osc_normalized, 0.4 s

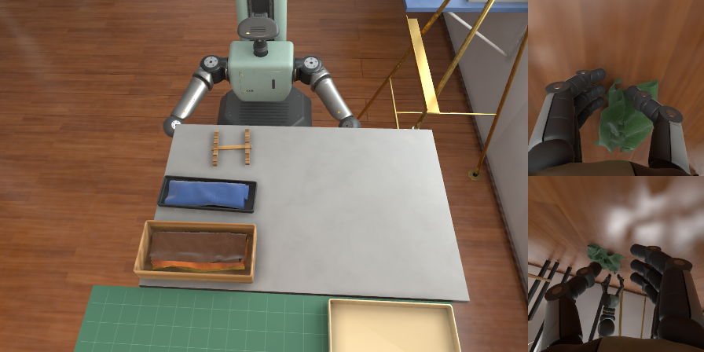R 588 -19 93, 24 62 -75, -95 0 -31, 40, tips 0 -30 145, 23 28 146, 0 28 147, -23 28 147. L 636 351 39, 12 -3 -99, 99 -1 12, 30, tips 0 25 145, 23 -22 147, 0 -23 146, -23 -23 147. Base. Camera 1513 134 1870, -54 -6 -84, -5 100 -4

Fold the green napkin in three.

[0.000, 0.000, 0.000, 0.000, 0.000, 0.000, 0.35, 0.000, 0.000, 0.000, 0.000, 0.000, 0.000, 0.000, 0.000, 0.000, 0.000, 0.000, 0.000, 0.007, 0.003, -0.065, 0.000, 0.000, 0.000, 0.55, 0.000, 0.000, 0.000, 0.000, 0.000, 0.000, 0.000, 0.000, 0.000, 0.000, 0.000, 0.000, 0.000, 0.000, 0.000]
